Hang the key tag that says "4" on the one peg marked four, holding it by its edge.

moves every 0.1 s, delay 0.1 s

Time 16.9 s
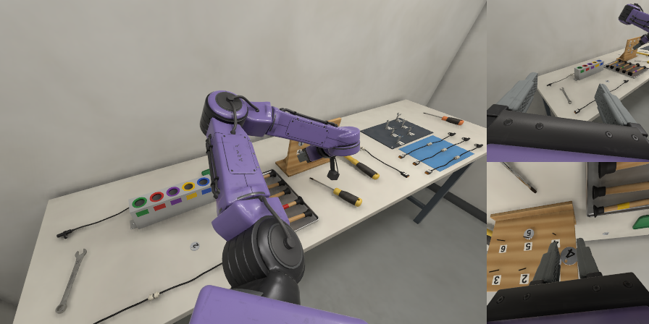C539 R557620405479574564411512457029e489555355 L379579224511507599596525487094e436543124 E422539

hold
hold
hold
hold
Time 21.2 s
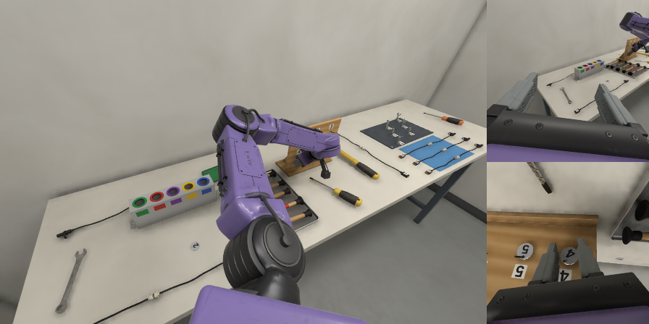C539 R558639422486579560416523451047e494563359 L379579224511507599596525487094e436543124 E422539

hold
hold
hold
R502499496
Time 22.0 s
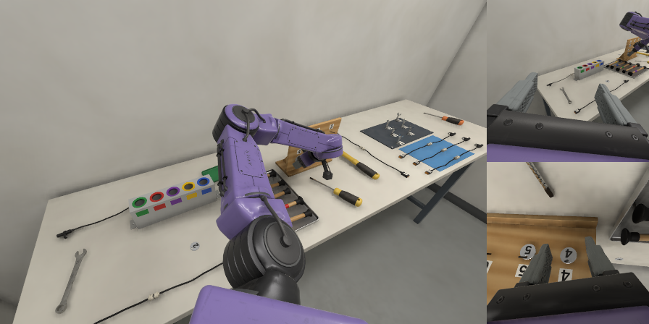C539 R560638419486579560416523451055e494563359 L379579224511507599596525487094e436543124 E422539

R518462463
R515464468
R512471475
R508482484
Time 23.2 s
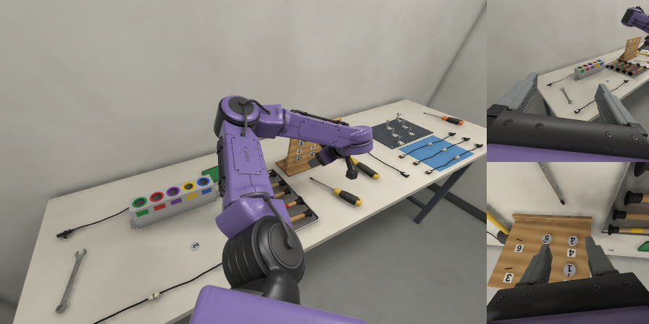C539 R568622402486579560416523451055e495557358 L379579224511507599596525487094e436543124 E422539

hold
hold
hold
hold
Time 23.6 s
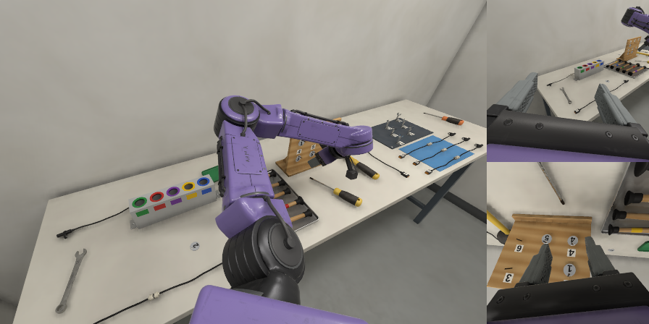C539 R568622402486579560416523451055e495557358 L379579224511507599596525487094e436543124 E422539

done
